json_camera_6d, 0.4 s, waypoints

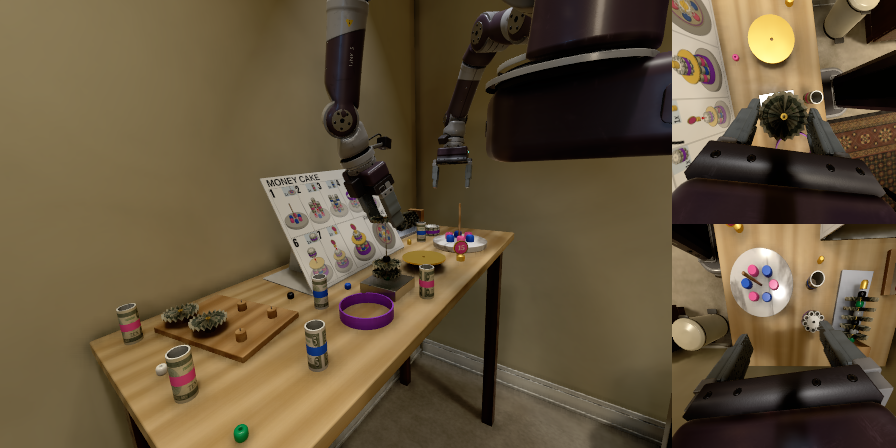R 393 -136 1022, -6 100 1, -85 -6 52, 94. L 105 -14 643, 44 81 40, 51 14 -85, 65. Base. Camera 1097, -7 -98 -21
{"right": {"position": [0.393, -0.136, 1.022], "rotation": [-0.522, -0.025, -0.853, -0.851, -0.057, 0.522], "gripper": 0.094}, "left": {"position": [0.105, -0.014, 0.643], "rotation": [0.740, -0.576, 0.349, 0.509, 0.140, -0.849], "gripper": 0.065}, "base": [0.000, 0.000, 0.000]}

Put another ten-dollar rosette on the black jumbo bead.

{"right": {"position": [0.393, -0.136, 1.022], "rotation": [-0.522, -0.025, -0.853, -0.851, -0.057, 0.522], "gripper": 0.094}, "left": {"position": [0.107, 0.006, 0.647], "rotation": [0.740, -0.575, 0.349, 0.510, 0.141, -0.849], "gripper": 0.061}, "base": [0.000, 0.000, 0.000]}
